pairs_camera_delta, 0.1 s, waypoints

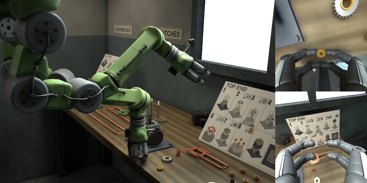R 241 -44 1139, 77 54 34, 26 23 -94, 27, tips 19 -22 130, 18 22 130, -18 22 131, -18 -22 130. L -3 273 1230, -1 97 23, 26 23 -94, 16, tips 19 16 130, 18 -16 130, -18 -6 129, -18 6 129. Base. Camera 548, 1 -97 -23

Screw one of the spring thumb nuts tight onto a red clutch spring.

R: position x=+0 y=+0 z=+1 rotation rx=+0.0 ry=+0.1 rz=+0.2 grip=-1 thumb thumb_x=+0 thumb_y=+0 thumb_z=+0 index index_x=+0 index_y=+0 index_z=+0 middle middle_x=+0 middle_y=+0 middle_z=-1 ring ring_x=+0 ring_y=+0 ring_z=+0 | L: position x=+0 y=+0 z=+0 rotation rx=+0.0 ry=+0.2 rz=-0.2 grip=-14 thumb thumb_x=+0 thumb_y=-9 thumb_z=-5 index index_x=+0 index_y=+15 index_z=-7 middle middle_x=+0 middle_y=+13 middle_z=-8 ring ring_x=+0 ring_y=-13 ring_z=-8 | base forward=+0 left=-1 turn_left=+0.0
